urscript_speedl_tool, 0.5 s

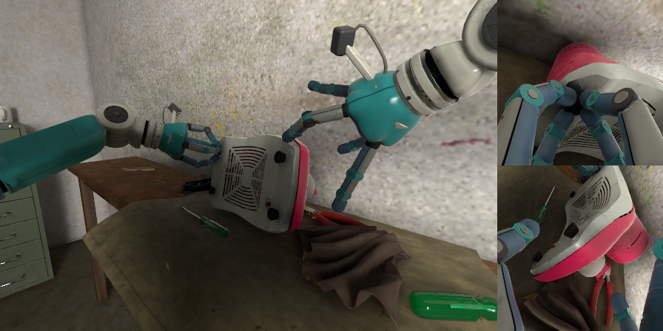R 102 41 351, -51 49 70, 86 22 47, 95, tips 0 -54 123, 93 0 111, 0 54 123, -95 0 110. L -76 84 571, 89 28 35, 29 -96 3, 13, tips 0 9 121, 14 0 119, 0 -18 122, -10 0 119. Head 44 12. Camera 235, 0 21 98, 100 0 0

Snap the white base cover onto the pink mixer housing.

speedl(in_tool([0.001, 0.001, 0.000, 0.00, 0.00, 0.00]), a=5) # right
rq_move(64) # right
set_thumb([0.000, 0.000, 0.000]) # right
set_index([-0.005, 0.000, 0.004]) # right
set_middle([0.000, 0.000, 0.000]) # right
set_ring([0.000, 0.000, 0.000]) # right
speedl(in_tool([-0.001, -0.002, 0.006, -0.01, 0.05, -0.01]), a=5) # left
rq_move(255) # left
set_thumb([0.000, 0.001, 0.002]) # left
set_index([0.000, 0.000, 0.000]) # left
set_middle([0.000, 0.000, -0.003]) # left
set_ring([-0.001, -0.002, -0.001]) # left
set_head([0.00, 0.00])
